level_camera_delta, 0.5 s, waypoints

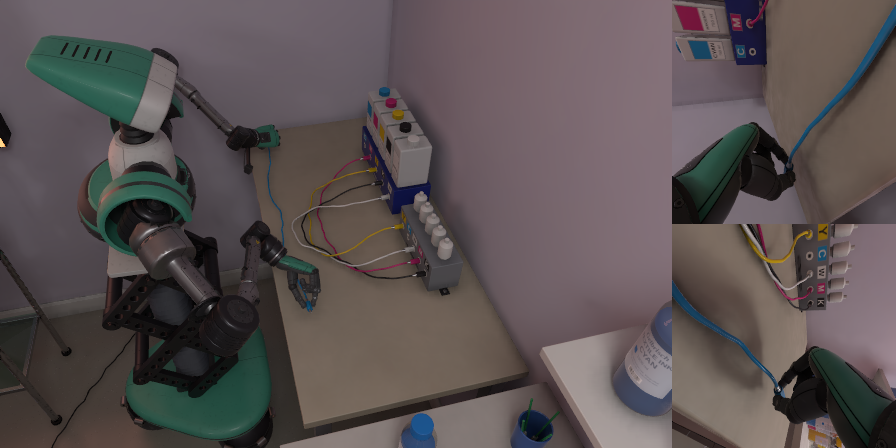R -78 1099 831, 17 71 -68, 97 0 24, 2, tips 15 34 124, 16 59 126, 7 43 70, -10 40 62, -21 39 56. L -248 1102 1535, -18 64 75, -97 -1 -23, 2, tips 15 -34 124, 16 -59 126, 7 -43 69, -10 -40 61, -21 -40 55. Base. Camera 1138, 0 70 71, 100 1 0

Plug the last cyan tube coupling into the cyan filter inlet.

R566452532500467500498t502513496i501487495m500500494r500501496l500501497 L559451518500532500498t502488496i502513496m500500494r500500497l500499497 B500499500
